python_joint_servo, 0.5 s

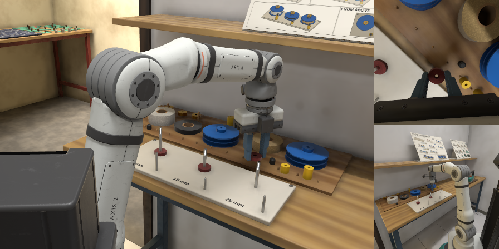R joints 51 9 91 0 78 -64, 362 -375 42, 2 -3 -100, 23 -97 3, 32. Torso joints 121. Base. Camera -397 -123 438, 92 -9 -38, -9 -100 3
arm.servo_j([0.892, 0.161, 1.582, -0.002, 1.361, -1.126])
arm.gripper.move(0.032)
torso.move(0.121)
base.move(0.000, 0.000, 0.000)

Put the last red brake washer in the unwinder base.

arm.servo_j([0.962, 0.070, 1.584, 0.001, 1.468, -0.824])
arm.gripper.move(0.022)
